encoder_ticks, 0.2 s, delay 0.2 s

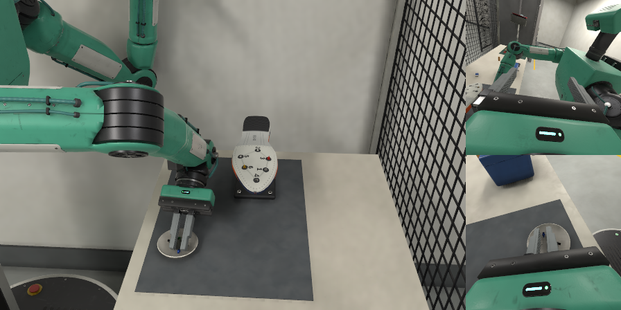R joints 88 -7 -132 79 97 -107 0, 499 -90 19, -9 -85 -51, -99 11 -1, 13. L joints 36 32 24 130 -46 91 -3, 337 249 483, -10 -99 -7, -99 10 11, 110. Torso joints 641. Camera 670 -768 713, -7 82 -56, 100 7 -1
3049,1973,544,2948,3148,826,2053,13,2455,2408,2321,3525,1525,3083,2010,110,641

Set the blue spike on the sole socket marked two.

3049,1975,545,2953,3147,830,2056,0,2455,2408,2321,3525,1524,3083,2010,110,641
